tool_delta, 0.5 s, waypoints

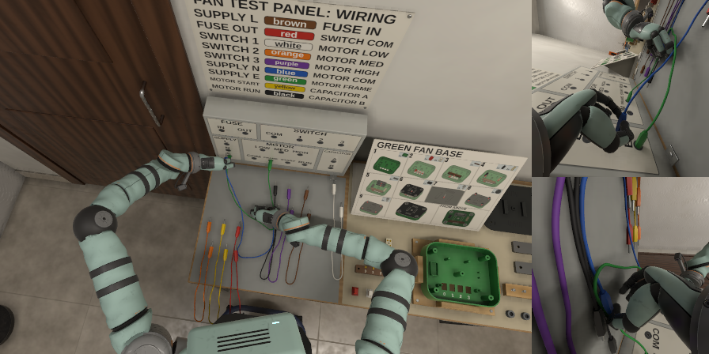R -8 1141 323, 1 76 65, -100 0 1, 10, tips 13 23 91, 15 56 92, 5 36 63. L -130 1052 451, 36 82 45, -93 34 13, 1, tips 17 -30 90, 17 -49 92, 5 -38 52. Base. Camera 1146, 0 93 36, 100 0 0

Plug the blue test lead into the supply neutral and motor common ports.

R509500499500500501501t504499500i500500500m500500500 L500500500500500500499t501491495i500509496m500500500 B500501500
